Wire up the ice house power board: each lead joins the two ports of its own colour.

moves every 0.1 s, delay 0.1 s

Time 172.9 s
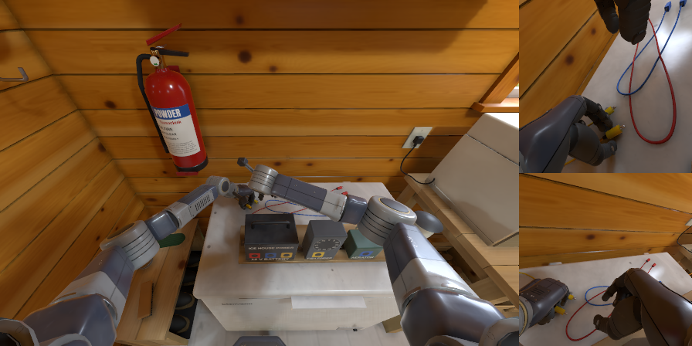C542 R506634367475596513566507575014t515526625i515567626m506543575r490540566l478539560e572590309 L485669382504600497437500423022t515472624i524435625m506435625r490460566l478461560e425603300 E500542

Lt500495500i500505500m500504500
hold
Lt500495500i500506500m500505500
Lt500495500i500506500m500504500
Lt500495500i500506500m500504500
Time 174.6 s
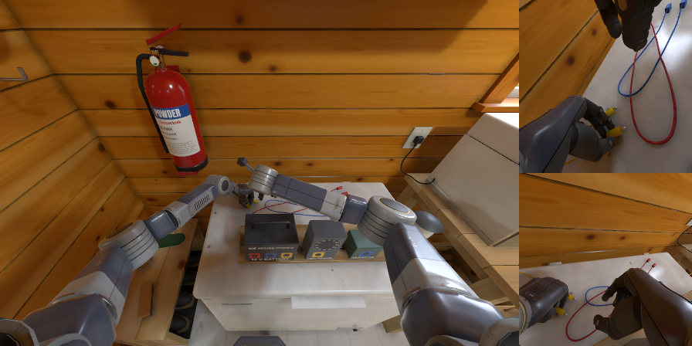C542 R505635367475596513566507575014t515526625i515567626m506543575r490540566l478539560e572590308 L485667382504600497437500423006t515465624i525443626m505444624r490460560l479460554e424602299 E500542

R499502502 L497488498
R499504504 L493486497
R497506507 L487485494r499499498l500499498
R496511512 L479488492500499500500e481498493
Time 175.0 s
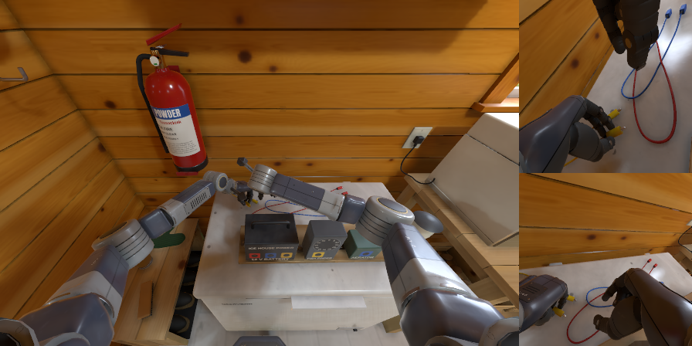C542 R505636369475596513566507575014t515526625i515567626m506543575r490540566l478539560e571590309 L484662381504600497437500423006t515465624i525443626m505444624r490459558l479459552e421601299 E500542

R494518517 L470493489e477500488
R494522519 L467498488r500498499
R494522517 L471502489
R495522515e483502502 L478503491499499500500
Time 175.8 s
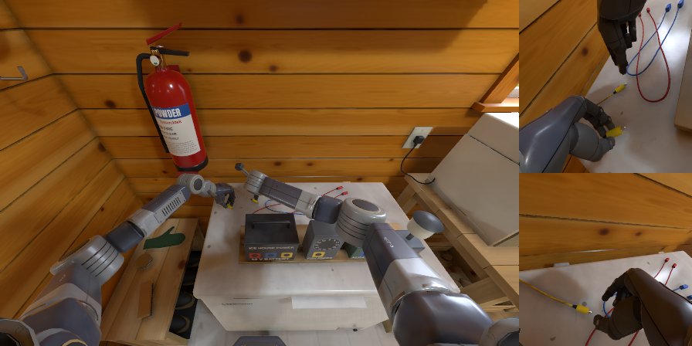C542 R500654383475596513566507575014t515526625i515567626m506543575r490540566l478539560e559593310 L465660375505600497438500421006t515465624i525443626m505444624r490457555l478458551e408603289 E500542

R500505501
R501500499
hold
hold
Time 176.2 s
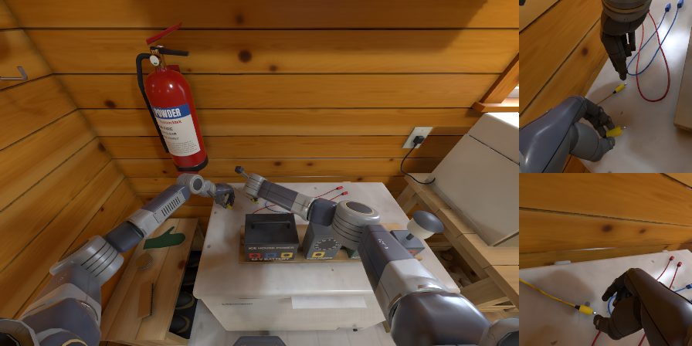C542 R500658384475596514566507575014t515526625i515567626m506543575r490540566l478539560e557594309 L465660375505600497438500421006t515465624i525443626m505444624r490457555l478458551e408603289 E500542

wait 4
R495508504500495501500
R490517508500490501500 L501499498
R492518506500492500500
R496514503
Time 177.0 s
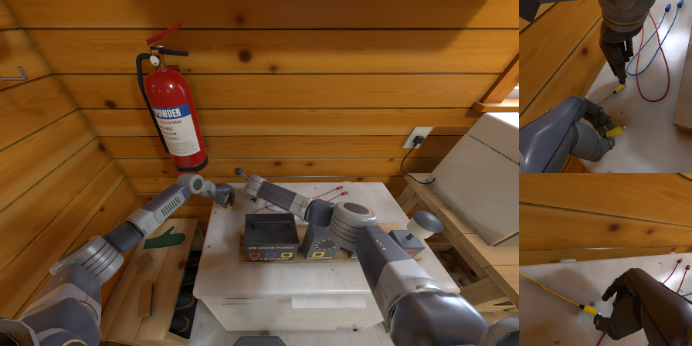C542 R498661386474596512560507579014t515526625i515567626m506543575r490540566l478539560e555595309 L465659375504600497438500421006t515465624i525443626m505444624r490457555l478458551e408603289 E500542

R499511500
R501509499 L501498498501500500500
R501507498
R501505498 L500499499
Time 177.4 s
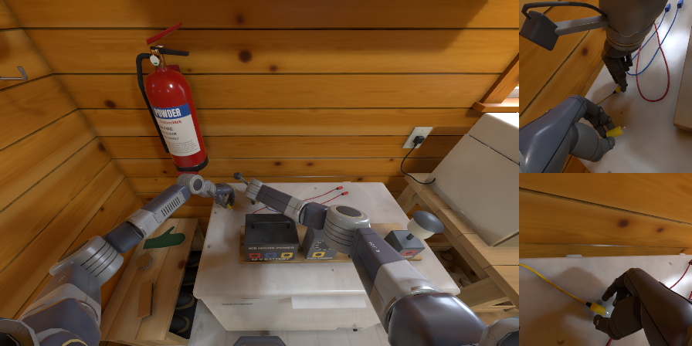C542 R497667387474596511558507581014t515526625i515567626m506543575r490540566l478539560e551597308 L465659375505600497438500421006t515465624i525443626m505444624r490457555l478458551e408603289 E500542

R501502499
hold
hold
hold
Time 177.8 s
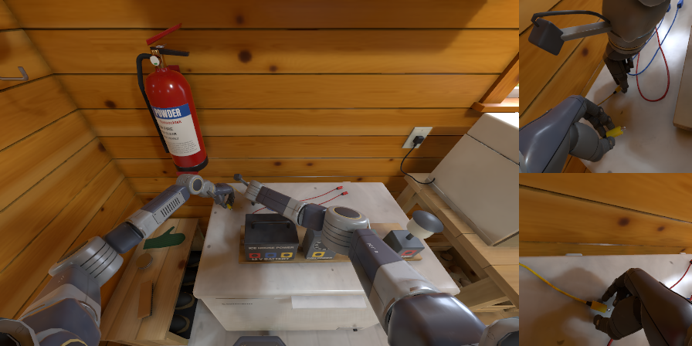C542 R497668388474596511558507581014t515526625i515567625m506543575r490540566l478539560e551597308 L465659375505600497438501421006t515465624i525443626m505444624r490457555l478458551e407603289 E500542

hold
Rt500506500i500495500
hold
Rt500506500i501494500
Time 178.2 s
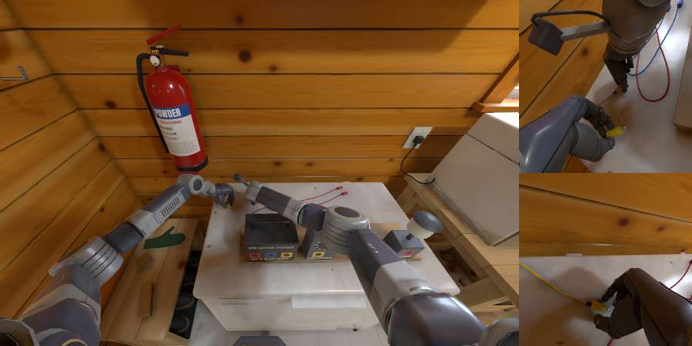C542 R497668388474596511559506581010t515529625i515565626m506543575r490540566l478539560e551597308 L465659375505600497438501421006t515465624i525443626m505444624r490457555l478458551e407603289 E500542

Rt500505500i501494500 L501499499
Rt500505500i501494500
Rt499505500i500494500
Rt500504498i500495498
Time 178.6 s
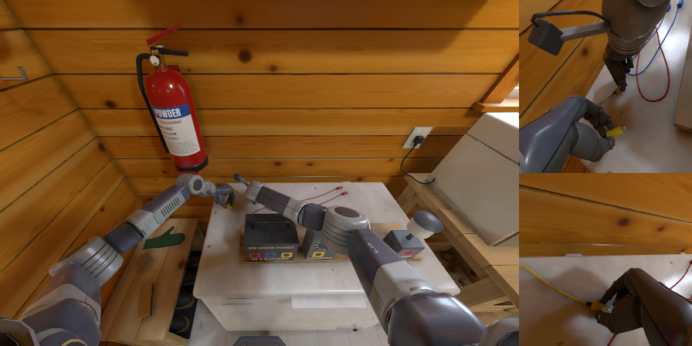C542 R497668388474596511559506581003t515534625i516560626m506543575r490540566l478539560e551597308 L465659375505600497438501421006t515465624i525443626m505444624r490457555l478458551e407603289 E500542

Rt501510496i502488495m500500497r500500498l501500498
Rt502517493i503482492r500500497
Rt502519493i503482493m500500497r500500497l501500497
R501498498m500500497r500500497 L500495498
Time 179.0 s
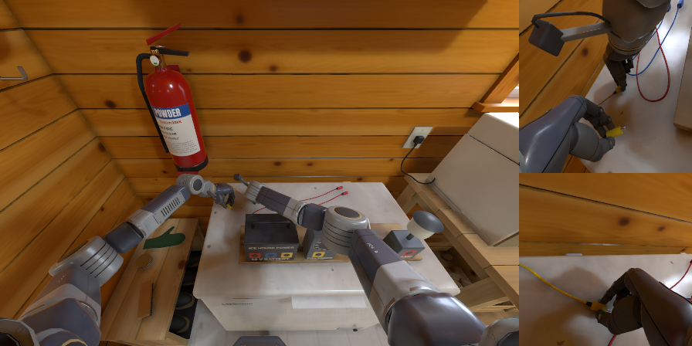C542 R497668388474596511558507581000t515535624i516558625m506544572r490540564l479539558e551597308 L465659375505600497438501421006t515465624i525443626m505444624r490457555l478458551e408603289 E500542

R501494498m500500497r500500497l501500498 L499488498
R501491499t502515495i503485495m500500497r500500497l500500498 L498482498499499500500
R501489499t501510497i501491497m500500497r500500497l500500498e503494502 L499481497499498500500
R501488498500499500500t501508498i501493498m500500497r500500497l500500498e504493503 L499483497
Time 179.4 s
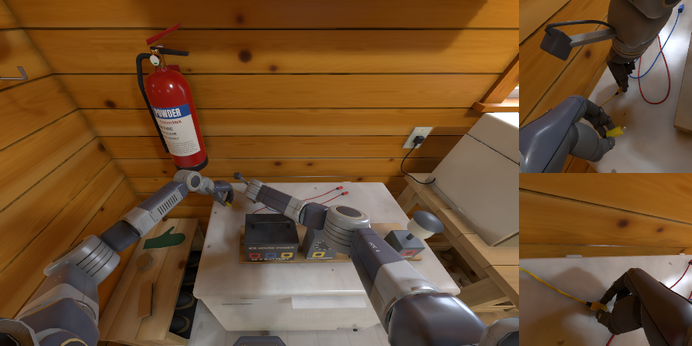C542 R497666387473596511558507581001t515535624i516558625m506544569r490540561l479539555e552597308 L464654374505600497439500421006t515465624i525443626m505444624r490457555l478458551e406602289 E500542

R501486497m500500497r500501497l500501498 L499488497
R501482496m500500497l500501498 L499490498499499500500
R502477495501499501500m500500497 L499488498
R502469493m500501498r499501499l500501499 L498482497500499500500e495491502
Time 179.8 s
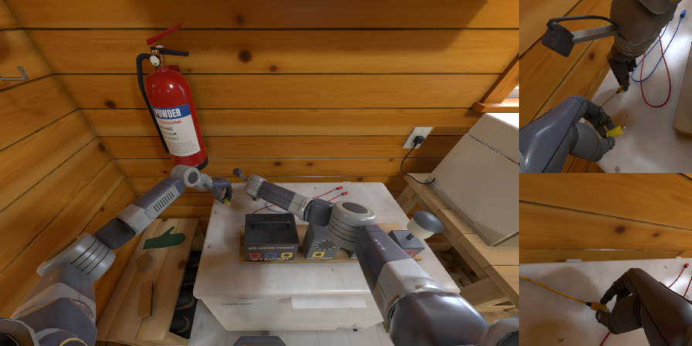C542 R497659386473596511558507582001t515535624i516559626m506544565r490541558l479540552e555595309 L463649374505600496440499420006t515465624i525443626m505444624r490457555l478458551e405600289 E500542

R502460490502498500500 L497476496499498499500e492487502
R503454487502497500500t501509497i501491497r500501499l500501499 L496472495499497499500
R504454484502496501500t501511496i501489496r500501499e522485503 L495470494499496500500
R504454481503495501500t502513496i502488496e523484502 L494467494498496500500
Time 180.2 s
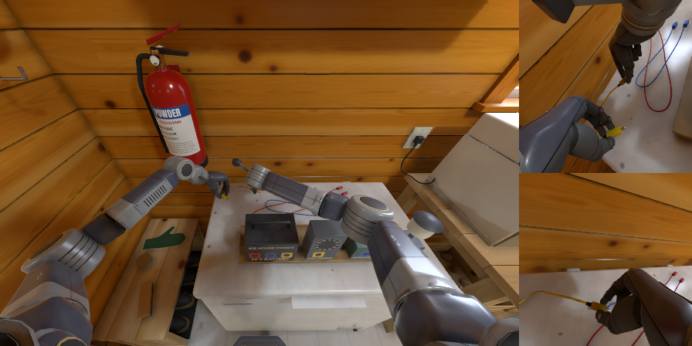C542 R498642382472595513555505584002t515535624i516559626m507545563r490542557l478541551e563591310 L462638372506600495443499418006t515465624i525443626m505444624r490457555l478458551e401595289 E500542

R505455478504494500500t502515495i503486495r500501499e522487500 L494466493498496499500
R505456476504494501500t502517494i503484494e522488498 L493465493498495499500
R506457474504493501500t502518493i503482493m500500499e522488497 L492463492497494499500
R506458472505492501500e522489496 L491461492497494499500
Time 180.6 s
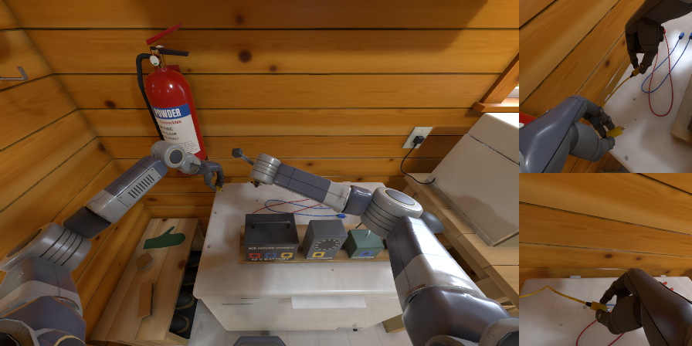C542 R499622373470594516547500588001t515536624i517558625m507545563r490543556l478542551e573584310 L458623370508599493449497414006t515465624i525443626m505444624r490457555l478458551e397589289 E500542

R506460469506491501500e523491494 L490460492497494499500
R507462467506491501500t502517494e522491493 L491460491497494499500
R507464466506491501500e523492492 L490459491497494499500
R507467468506491501500e518490493 L490461491498494499500
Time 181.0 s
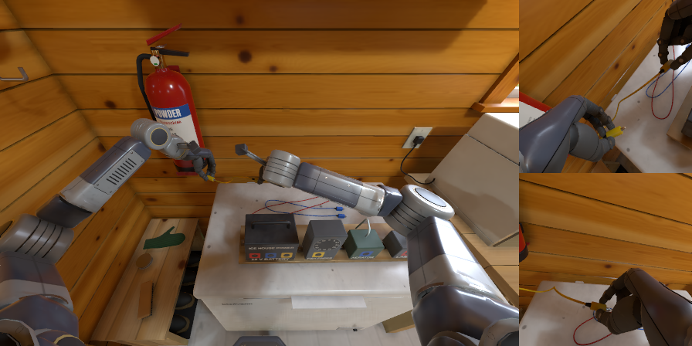C542 R502605359466592521535492593000t515536624i518558626m507545562r490543556l478542551e584580308 L454606366510599489458494410006t515465624i525443626m505444624r490457555l478458551e393580289 E500542

R506471471505492501500e515490494 L492466492498495499500
R504475477503494501500 L493473494498496500500
R503480483502496501500 L495479495498497500500
R502487490502497501500t502515495i500485494 L497486497
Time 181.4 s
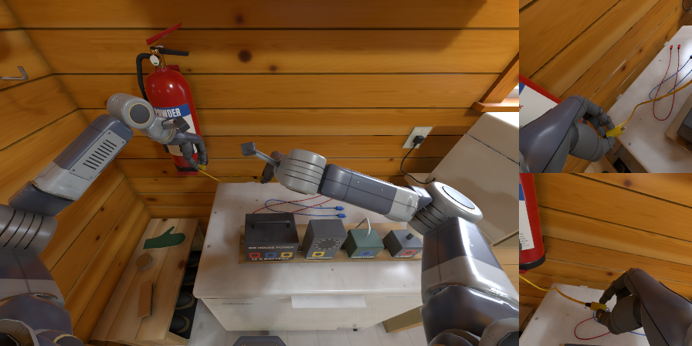C542 R504592349463590523525486596000t515536624i518558626m507545562r490543556l478542551e591575305 L450592364512598487465492407006t515465624i525443626m505444624r490457555l478458551e391572289 E500542

R501494495t502509497i499491496 L499494498
R501498498t502507498i500493498 L500499499500500500500
Ri501493498
hold
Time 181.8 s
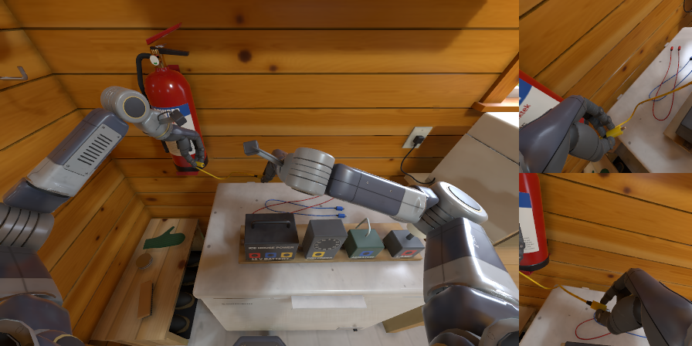C542 R504590347462589524523485596002t516535624i516559626m507545562r490543556l478542551e592575305 L450590363512598486465491407006t515465624i525443626m505444624r490457555l478458551e391570289 E500542

hold
L501499498
B497498501
B488491504
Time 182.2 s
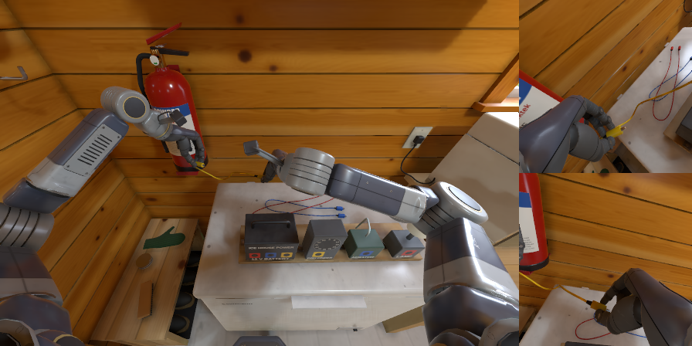C542 R504590347462589524523485596002t517535624i516559626m507545562r490543556l478542551e592575305 L450590363512598486465491407006t515465624i525443626m505444624r490457555l478458551e391570289 E500542

B475481509
B464473512
B458469514
Rt499508497i501492497 B458468514
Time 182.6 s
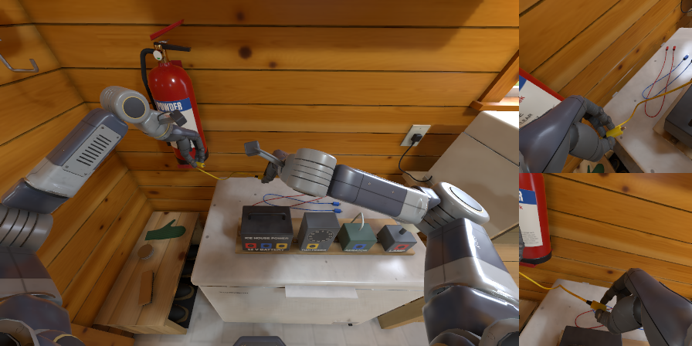C542 R505590345462589524524485596002t517535624i516559626m507545562r490543556l478542551e592575305 L450590362513598486465491407006t515465624i525443626m505444624r490457555l478458551e391570290 E500542

B462471513
B470478510
B482486507
hold
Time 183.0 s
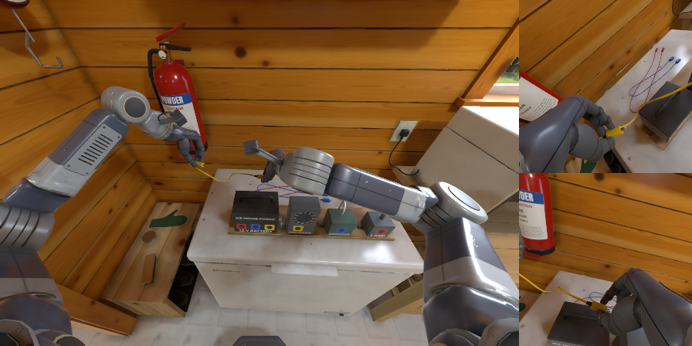C542 R504590348461589524524484596002t516535624i516559625m507545562r490543556l478542551e590575308 L449589364512598487465492407006t515465624i525443626m505444624r490457555l478458551e389570293 E500542

hold
hold
hold
hold
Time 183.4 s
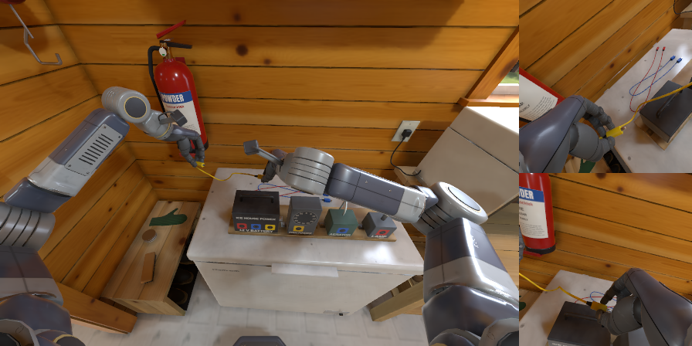C542 R505590347462589523524485596002t516535624i516559625m507545562r490543556l478542551e593575303 L450590363513598486465491407006t515465624i525443626m505444624r490457555l478458551e392570288 E500542

hold
hold
hold
hold
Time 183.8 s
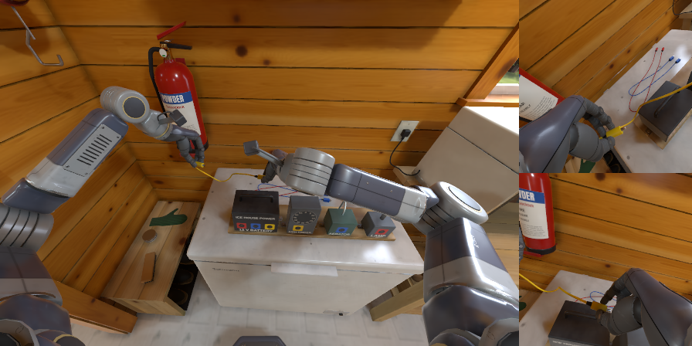C542 R504590347462589524523484596002t516535624i516559625m507545562r490543556l478542551e592575305 L450589363512598487465492407006t515465624i525443626m505444624r490457555l478458551e391570290 E500542

hold
hold
hold
R506502488500498500500 L507503487499497499500
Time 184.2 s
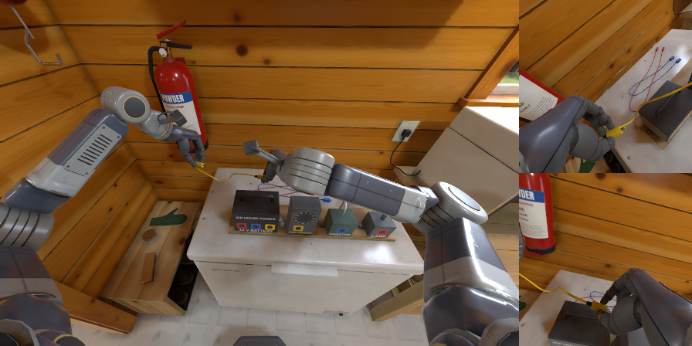C542 R504590347462589524524485596002t516535624i516559625m507545562r490543556l478542551e592575304 L450590363512598486465491407006t515465624i525443626m505444624r490457555l478458551e391570289 E500542

R511505479500495499500 L513509476497493498500
R517508474500493498500 L520514471494489498500
R521509475500491497500e527509476 L524517471492486497500
R523510479500489497500e532509469 L526518474492484497500
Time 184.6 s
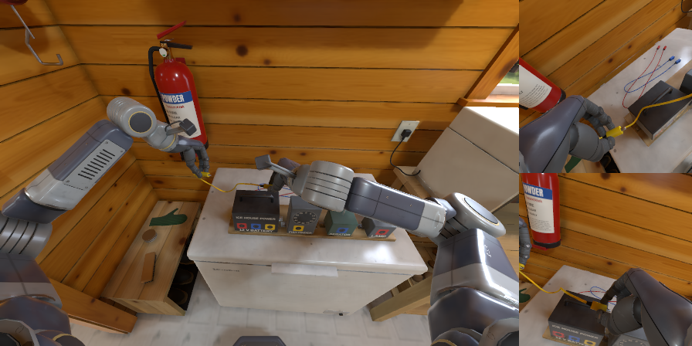C542 R510593338462590521515484598002t516535624i516559625m507545562r490543556l478542551e598578300 L456594354517597482477486404006t515465624i525443626m505444624r490457555l478458551e390573287 E500542

R523510484500489497500e530510466 L526518478492484497500
R522510487500490497500e527512465 L526517481492484496500
R521510489499490497500e524510465 L525517483491484496500
R520510490499489498500e521509463 L524517484491484496500
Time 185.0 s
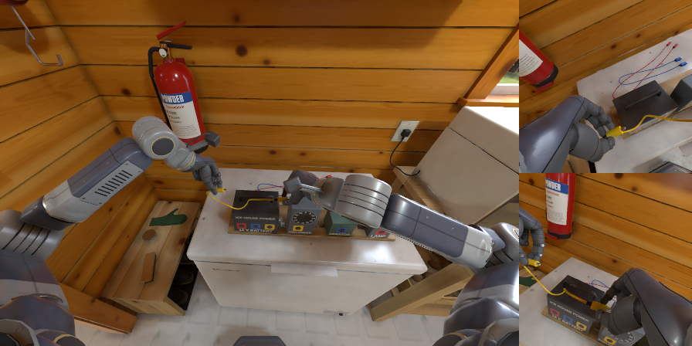C542 R519598332463592515499484599002t516535624i516559625m507545562r490543556l478542551e610582286 L468602344528593476500475403006t515465624i525443626m505444624r490457555l478458551e391576289 E500542

R521509491500489498500e519507461 L524517485492484496500
R521509492500490497500 L525517487492485497500
R521509493500490497500 L524516488492485497500e514505512
R521510495500489497500 L524517489492484496500
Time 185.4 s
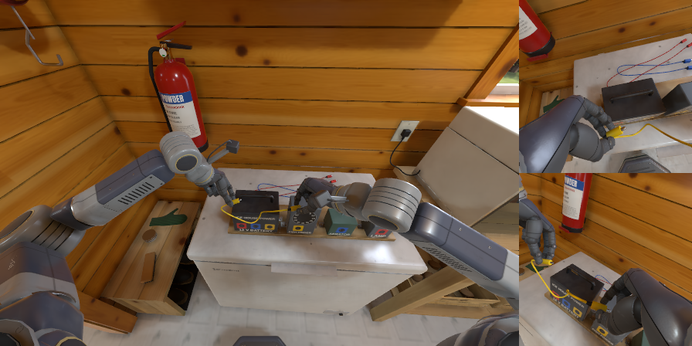C542 R529602328465593508482485597002t516535624i516559625m507545562r490543556l478542551e619585269 L479610339539588472520462410006t515465624i525443626m505444624r490457555l478458551e397580294 E500542

R521510495500489497500 L524517490492484496500
R521510496500490497500 L524517490492484497500
R520510496500490497500 L523518490492484497500
R520510496500490497500 L523518491492484496500
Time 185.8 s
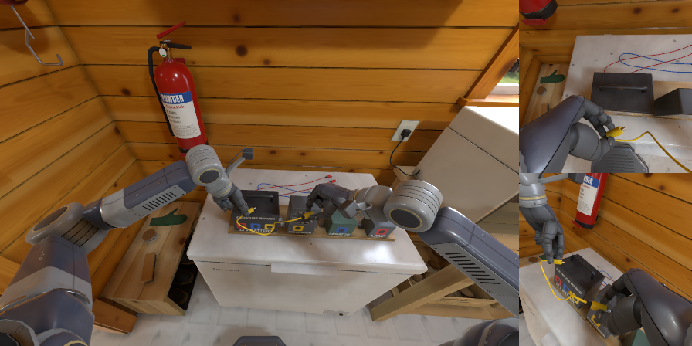C542 R538607326468595503467486593002t516535624i516559625m507545562r490543556l478542551e622587255 L490618334550582473539451422006t515465624i525443626m505444624r490457555l478458551e404584298 E500542

R521510497500489497500e502500482 L524518492492484496500e518511507
R521510497500489497500e501500485 L524518492492484496500
R520511497500490497500e500502488 L524518492492484496500
R520511498500490497500e500503491 L524518493492484497500
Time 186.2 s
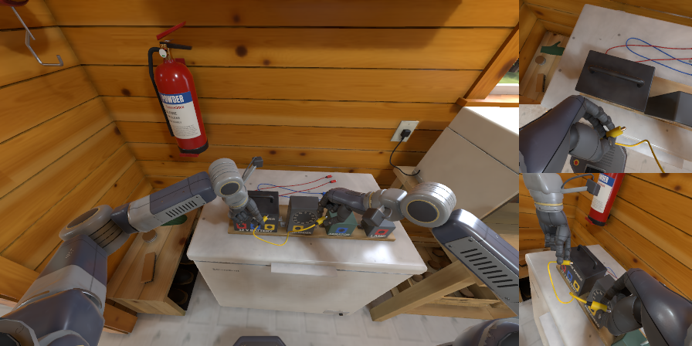C542 R548612325472596498452487587002t516535624i516559625m507545562r490543556l478542551e623588247 L501626331561576476553439441006t515465624i525443626m505444624r490457555l478458551e412590301 E500542

R520511498500489497500 L524519494493484497500
R520512498500489497500 L524520495493484496500
R520513498500489497500 L524520495492484496500
R521513498500489497500 L524520495492484496500
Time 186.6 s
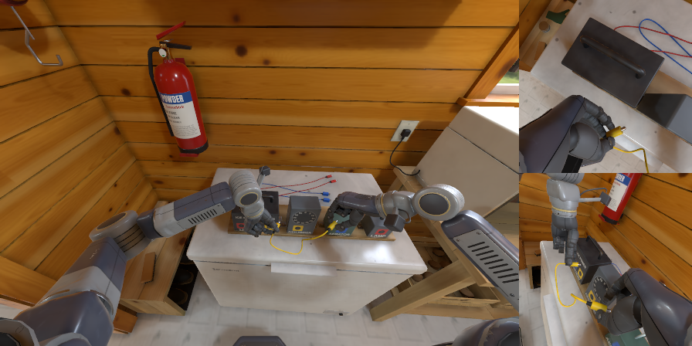C542 R557617325476597494438490578002t516535624i516559625m507545562r490543556l478542551e622590243 L513635329570570484561430463006t515465624i525443626m505444624r490457555l478458551e421596303 E500542

R521513498500490497500 L524521496492484496500e520512500
R521514498500490496500 L525522497492485496500
R520516498500490496500t499508498e500500502 L525523498492485496500
R519517498500490497500e500500502 L524525500493485497500
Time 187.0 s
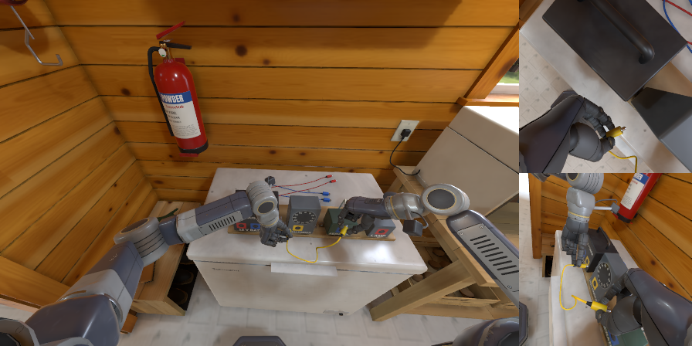C542 R567623324482598491426493567002t515535624i516559625m507545562r490543556l478542551e622591242 L525644329576564493563423487006t515465624i525443626m505444624r490457555l478458551e430602302 E500542

R519518497500491497500e499502502 L523525501494486497500
R515516496500493498500e499502501 L518521502495489497500
R510512497500495498500 L512516503497493498500
R504507498 L506509501498497499500
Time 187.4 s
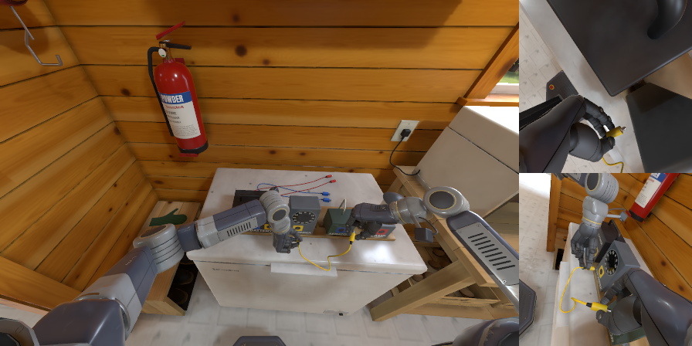C542 R575631323486598489418495557002t514535624i516559625m507545562r490543556l478542551e621592242 L534654330579561502561421506006t515465624i525443626m505444624r490457555l478458551e439607301 E500542

hold
R499499499
hold
hold
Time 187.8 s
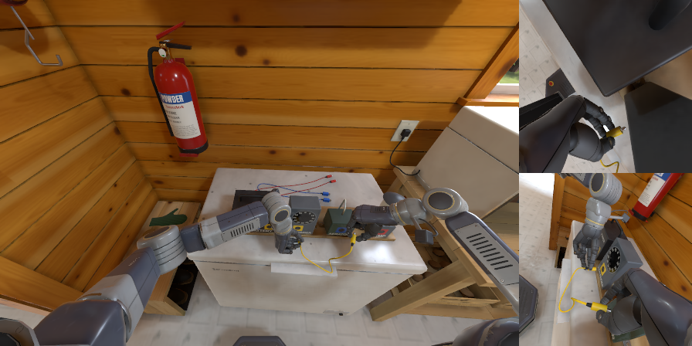C542 R576633323488599488417496556002t514535624i516559625m507545562r490543556l478542551e621593242 L535656330580560502560420508006t515465624i525443626m505444624r490457555l478458551e441608300 E500542

hold
Rt501508498
L498499500
hold
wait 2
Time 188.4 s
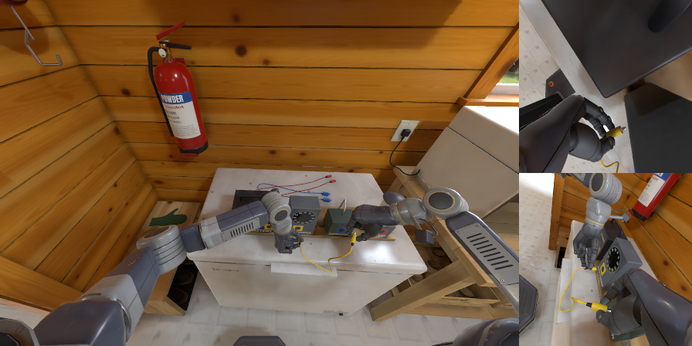C542 R576633323488599488418496556002t514535624i516559625m507545562r490543556l478542551e621592242 L535656331580560502560420508006t515465624i525443626m505444624r490457555l478458551e441608300 E500542

L499498502502501500500
L499497505503503500500
L499497506
L499499506
L499500505
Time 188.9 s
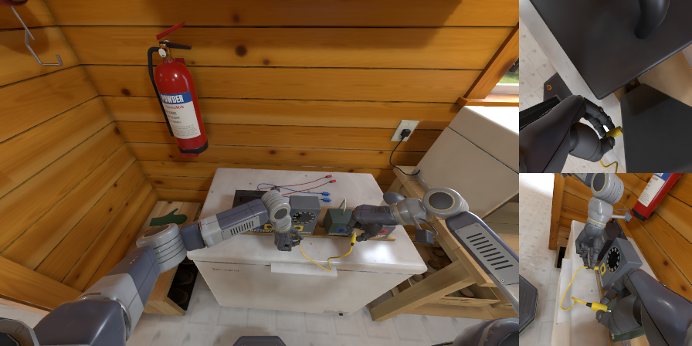C542 R576633323488599488418496556002t514535624i516559625m507545562r490543556l478542551e621592242 L535655333580560502560420504006t515465624i525443626m505444624r490457555l478458551e441607301 E500542

Rt502508498 L500499504
L500499504
L499499504
L499498505501499499500
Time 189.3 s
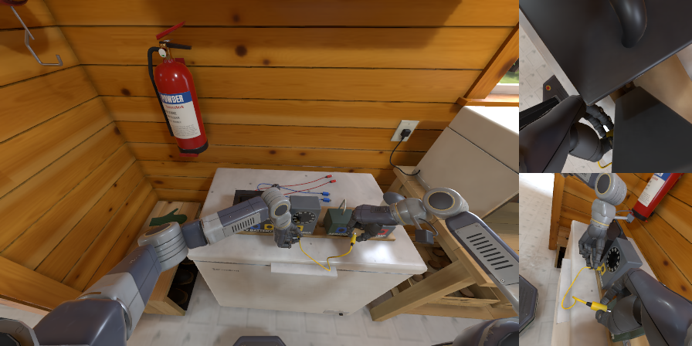C542 R576633323488599488418496556002t515535624i516559625m507545562r490543556l478542551e621592242 L535655335580561502560420504006t515465624i525443626m505444624r490457555l478458551e442606302 E500542

L499498506
hold
L499498505
hold
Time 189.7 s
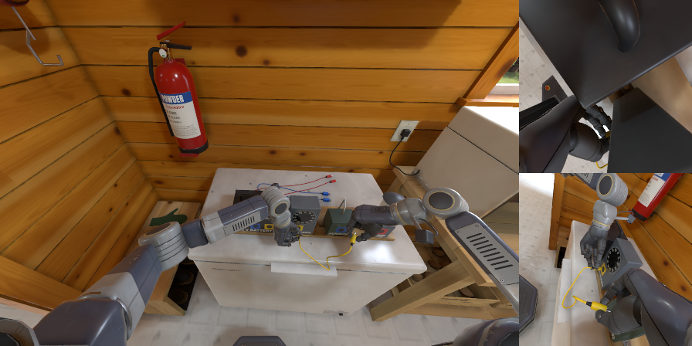C542 R576632323488599489418496557002t515535624i516559625m507545562r490543556l478542551e621593243 L535655337580560502560420504006t514464624i524443626m504444624r490457555l478458551e442606302 E500542

hold
hold
hold
L499498506
L499497509
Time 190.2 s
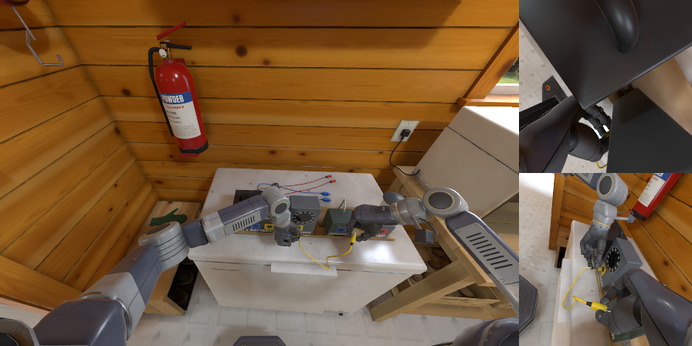C542 R576632324488599488418496556002t515535624i516559625m507545562r490543556l478542551e621592243 L535655337580560502560420504006t513464624i524443626m504444624r490457555l478458551e442606302 E500542

L500497512502498499500
L500497513
L500496513
L500496514
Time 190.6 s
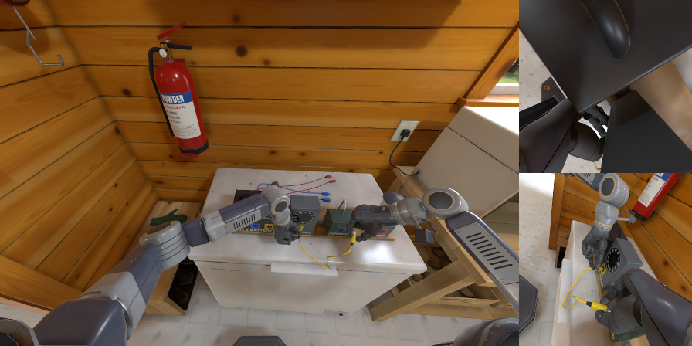C542 R576632324488599489418496556002t515535624i516559625m507545562r490543556l478542551e621593243 L535655339580560502560420505005t511463623i525443626m504444624r490457555l478458551e443606303 E500542

L500497511
L499497510
L499498507e498496502
L499498503502499499500
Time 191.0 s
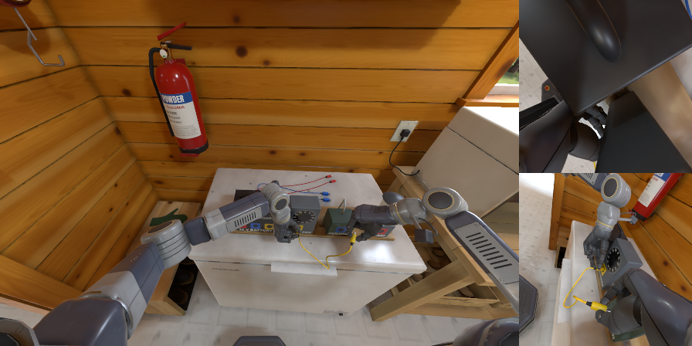C542 R576632324488599489418496557002t515535624i516559625m507545562r490543556l478542551e621593244 L535655340580560502560420505005t512463623i525442626m504443624r490457555l478458551e444605304 E500542

L500499499501500500500
L500499496500501500500
L500499497
L500499500
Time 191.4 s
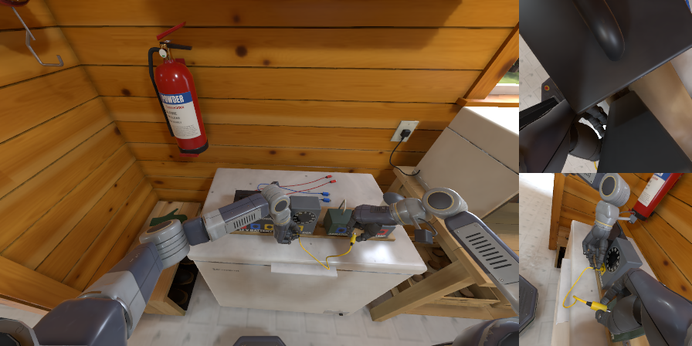C542 R576633324488599488418496556002t515535624i516559625m507545562r490543556l478542551e621593243 L535655339580560502560420505005t513463624i525442626m504444624r490457555l478458551e443605303 E500542

hold
hold
hold
hold
